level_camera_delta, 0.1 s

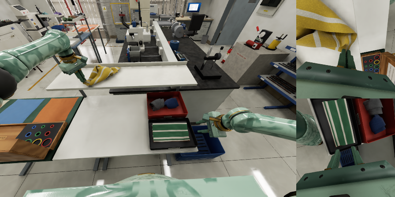R 283 508 247, -27 91 31, 0 -32 95, 35. L -389 363 479, 2 100 1, -40 2 -92, 3. Base. Head -3 48. Camera 688, 0 74 67, 100 0 0

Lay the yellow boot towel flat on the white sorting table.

R492486503499499505503 L502479498504496499503 E499500
